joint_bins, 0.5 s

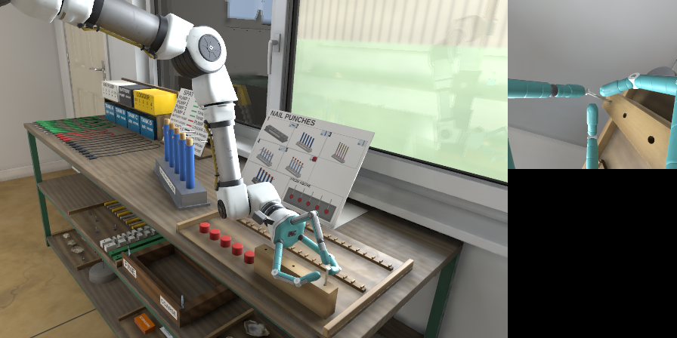R joints -15 75 -92 74 104 -67 -5, -411 -610 97, -97 22 -12, 12 -3 -99, 22, tips 0 -17 167, 15 9 168, -15 9 168. Torso joints 489. Base. Camera -739 -121 509, 71 -62 -34, -64 -76 4

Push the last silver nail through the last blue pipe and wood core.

127 127 128 127 128 129 128 25 128 131 129 125 126 128 131 125 128 128 128 128 128
